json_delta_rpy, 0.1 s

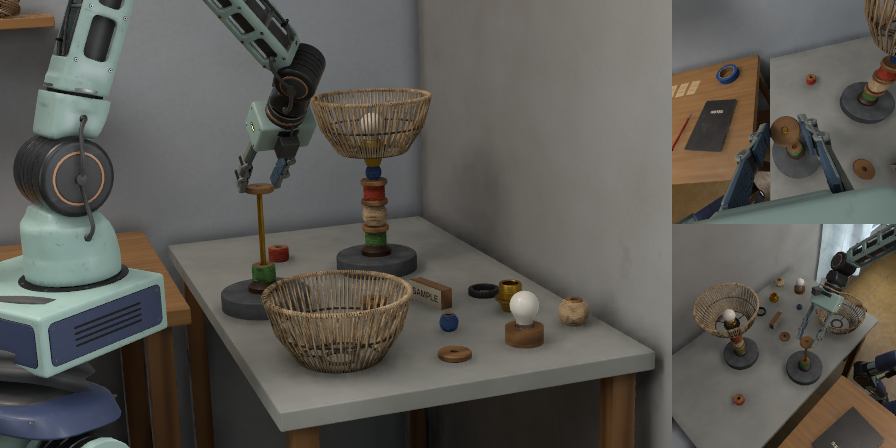R 486 35 973, 35 62 -70, 86 -50 -1, 50. Base. Camera -962 -1171 1350, 79 57 -24, 58 -81 -4

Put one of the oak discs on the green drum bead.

{"arm": {"position": {"x": -0.4, "y": 0.2, "z": -13.7}, "grip": 0.29}}
